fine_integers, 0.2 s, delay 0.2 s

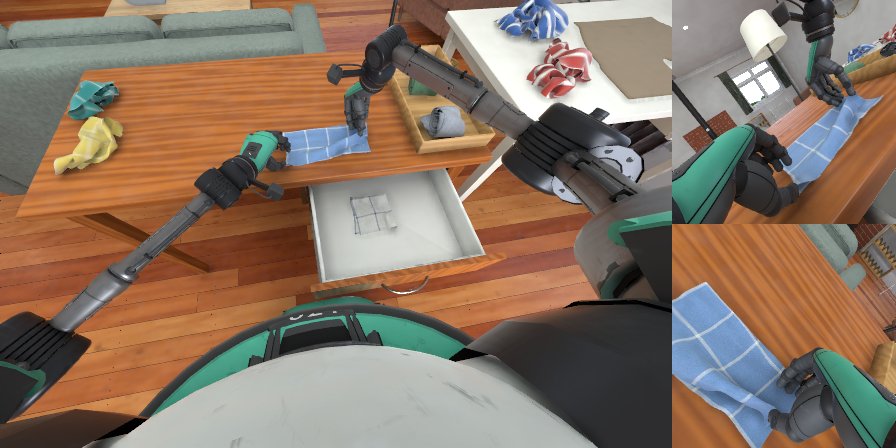R 610 -168 816, -27 -7 -96, 93 23 -28, 28, tips 15 25 124, 21 68 126, 4 68 125, -13 69 122, -28 71 110. L 547 42 809, 44 -33 -84, -76 35 -54, 23, tips 15 -28 124, 21 -66 125, 4 -66 125, -13 -66 122, -28 -67 109. Base. Head -10 58. Camera 119 -12 1273, 41 -9 -91, -17 -98 2
61020,-16765,81616,-18202,-23241,3352,2847,1503,2500,12443,2108,6844,12576,417,6849,12524,-1280,6892,12192,-2750,7115,10965,54694,4238,80854,-14819,24007,-7827,2298,1516,-2774,12418,2113,-6552,12515,382,-6593,12525,-1251,-6586,12156,-2783,-6741,10942,0,0,0,-1756,10130

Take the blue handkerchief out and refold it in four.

60793,-16736,82194,-18438,-23540,2680,2863,1499,2514,12443,2075,6883,12563,370,6874,12585,-1308,6821,12236,-2757,7133,10966,53696,4673,81213,-15012,24270,-7459,2312,1513,-2787,12418,2084,-6603,12497,393,-6649,12531,-1253,-6548,12146,-2776,-6750,10940,-9,4,-1,-1764,10125
